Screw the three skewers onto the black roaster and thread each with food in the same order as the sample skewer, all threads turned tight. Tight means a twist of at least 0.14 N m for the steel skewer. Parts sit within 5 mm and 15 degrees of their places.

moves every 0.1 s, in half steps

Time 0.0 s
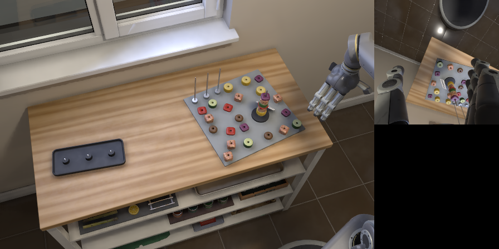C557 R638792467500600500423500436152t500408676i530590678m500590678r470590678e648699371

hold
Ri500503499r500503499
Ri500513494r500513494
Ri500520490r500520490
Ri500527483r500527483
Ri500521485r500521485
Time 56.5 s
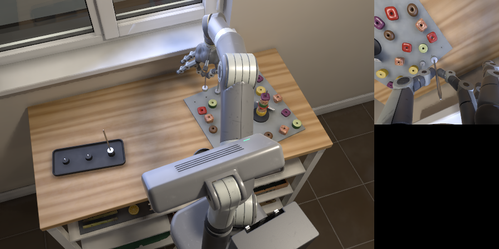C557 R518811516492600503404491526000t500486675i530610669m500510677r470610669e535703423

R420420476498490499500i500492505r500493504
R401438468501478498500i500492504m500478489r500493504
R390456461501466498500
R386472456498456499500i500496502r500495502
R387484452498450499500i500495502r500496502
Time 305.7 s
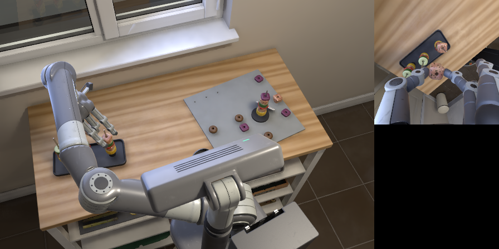C557 R405796435511599495587488452030t500471676i530600675m500525677r470601674e442739349

R432500506e496516538
R455504506e499510527
R479504502
hold
hold
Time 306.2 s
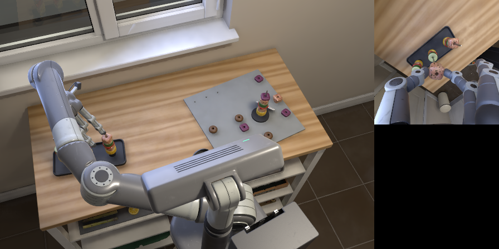C557 R397797436509599495587489452030t500471676i530600675m500525677r470601674e441742356

hold
hold
R499500502
R499502502
R501502502
hold
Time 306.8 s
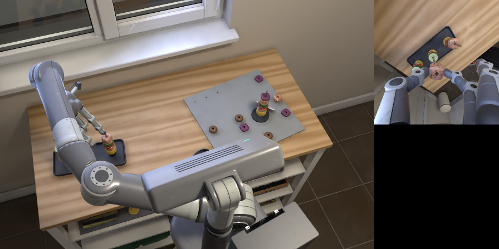C557 R397797436509599495587490452030t500471676i530600675m500525677r470601674e441742356

hold
R500502500
R500512500
R500524500
R501530498
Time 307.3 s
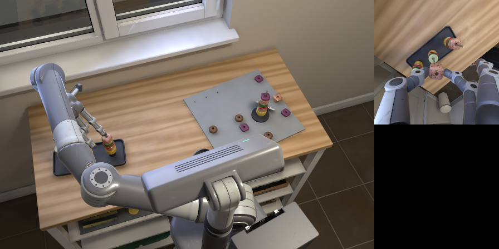C557 R397800436509599495587489452030t500471676i530600675m500525677r470601674e440744355

R501532498
R500532500
R500532500
R500530500
R500534500
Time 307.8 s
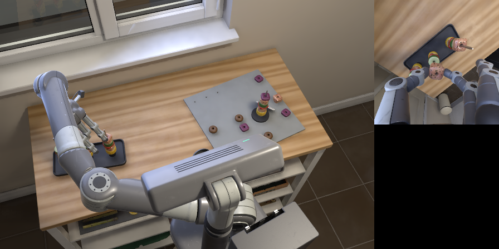C557 R397810436509599495587489452030t500471676i530600675m500525677r470601674e439749354

R502542501
R500550500t500506498m500493498r500505497e493538494
R500546500t500502500m500498500r500502499
R502534501t500499500m500501500r500500501
R502518501t500498500m500502500
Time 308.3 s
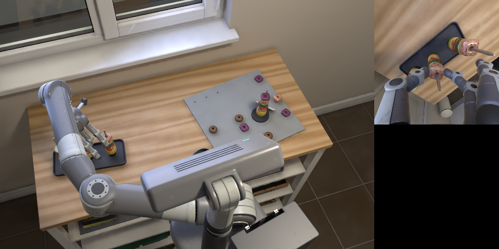C557 R397821436509599495587489452033t500470676i530600675m500527678r470601674e438757353

Rt500496500m500503500
Rt500496500m500504500r500501500
Rt500494500i500512493m500506500r500511493
Ri500515491m500505500r500514491
Ri500513491m500504500
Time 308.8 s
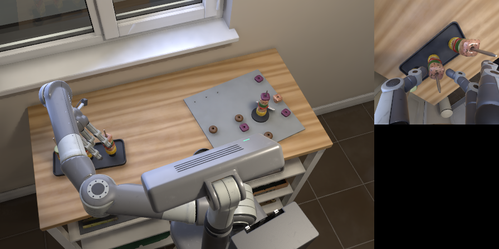C557 R397821436509599495587490452046t500464676i530612668m500533678r470612667e438757353

Ri500508494r500510492
R500490500t500498500i500506495m500503500r500507494
R500472500t500498500m500502500r500508493
R500450500r500507494
R502432501i500505496
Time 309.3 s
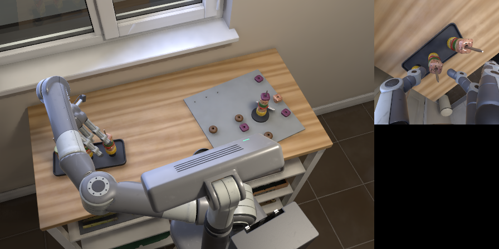C557 R397813436509599495587490452051t500462676i530615665m500536678r470623658e438753353

R503430503
R503442503i500505496
R507464510i500505496
R519484522i500505496
R534498541i500505495e502502523
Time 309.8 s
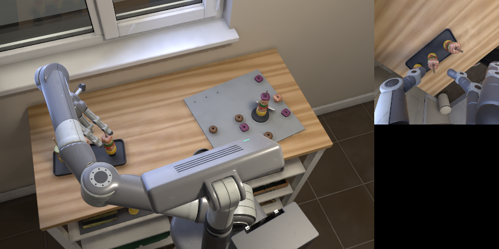C557 R400802440509599495587490452051t500462676i530621660m500536678r470624657e440744356

R550504558
R566510570i500504496
R581512581
R592514586
R595514585e508504552
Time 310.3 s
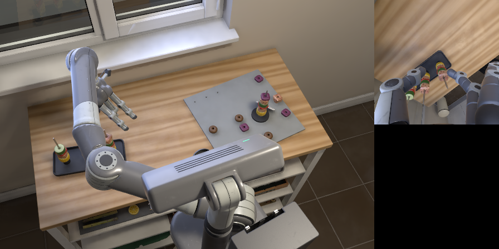C557 R422805461509599494587490452051t500462676i530621660m500536678r470624657e442744368

R598516581500494500500
R601518576502486499500i500505496
R604516573502480499500
R605516569500472500500i500503497
R608518567500466500500e521492550
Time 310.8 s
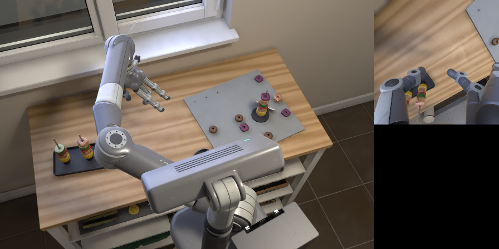C557 R451810481509599496595490470051t500462676i530625657m500536678r470624657e447741384

R609520564502462499500
R610520560502460499500
R611518556502462501500
R615518555502464501500e533486553
R617518551502466499500e535490553
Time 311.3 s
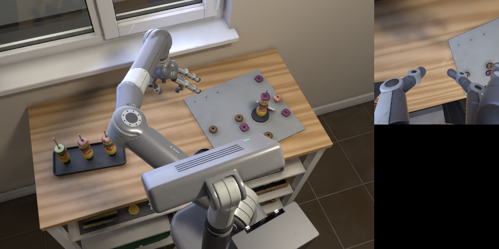C557 R483816497510599500599490507051t500462676i530625657m500536678r470624657e456737399

R616520547502470499500e539492554
R619520543502478501500e544494558
R622518540502486501500e548498559
R620520538
R619520533501498498500
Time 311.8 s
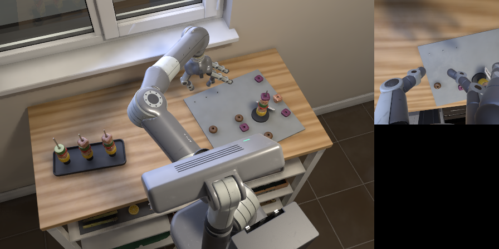C557 R513821507510600502597490522051t500462676i530625657m500536678r470624657e470736416

R622520530
R625520527e560512554
R625520522e562516553
R624520518e567514550
R624518516e572512547
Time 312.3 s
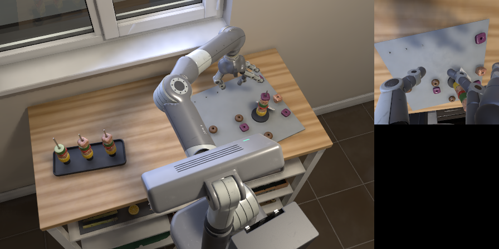C557 R551827514510599501597490522051t500462676i530625657m500536678r470624657e488739431

R627520513e574512541
R626520508e577514538
R626518502e580514535
R625518498e581512529
R616518495e576518525
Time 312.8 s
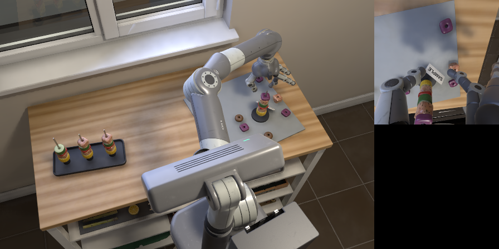C557 R587833514510599501597490522051t500462676i530625657m500536678r470624657e512743442

R600516492
R577510492
R554506492
R530504496
R511502499
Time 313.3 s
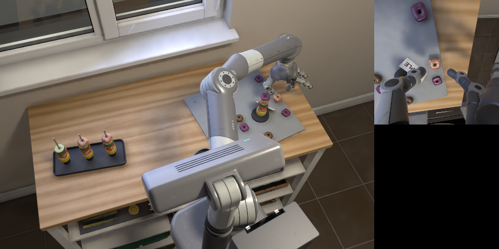C557 R603835513510599502597490522051t500462676i530625657m500536678r470624657e526746445

hold
R501500498
hold
R500500500
R498502499
R500516500
